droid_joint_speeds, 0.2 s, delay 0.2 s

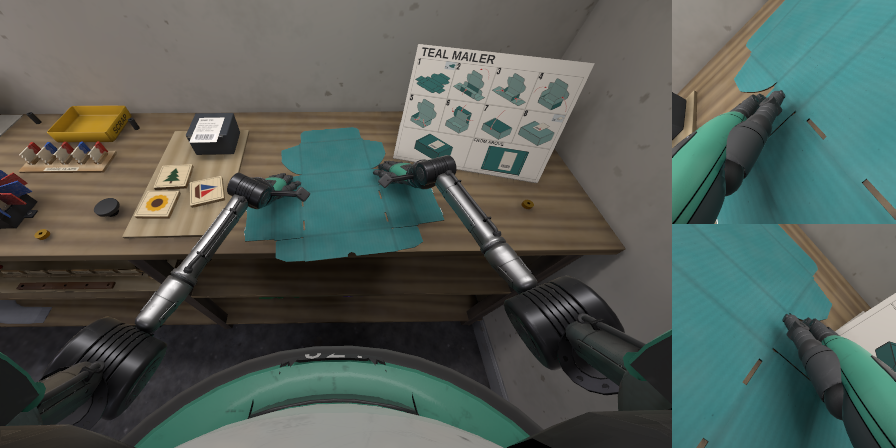R joints 28 17 -25 69 23 -51 4, 585 -180 845, 1 0 -100, 98 22 1, 31, tips 55 104 74, 26 144 96, 4 156 99, -17 145 98, -39 121 87. L joints 19 15 -27 83 8 -57 23, 539 138 846, 1 -1 -100, -100 8 -1, 30, tips 55 -104 74, 26 -144 96, 4 -155 100, -18 -145 98, -39 -120 89. Torso joints 390. Base. Head -1 55. Camera 79 -1 1438, 57 -1 -82, -2 -100 0

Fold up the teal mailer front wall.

[-0.40, 0.13, 0.05, 0.56, -0.15, -0.12, 0.22, 0.70, 0.000, 0.000, 0.000, 0.000, -0.003, 0.007, 0.000, -0.005, 0.007, 0.000, 0.000, 0.000, 0.000, 0.000, 0.000, -0.42, 0.23, 0.05, 0.55, 0.04, -0.07, 0.01, 0.70, 0.000, 0.000, 0.000, 0.000, -0.005, -0.003, 0.000, 0.000, 0.000, 0.000, 0.000, 0.000, 0.000, 0.000, 0.000, 0.000, 0.000, 0.000, 0.00, 0.00, 0.00]
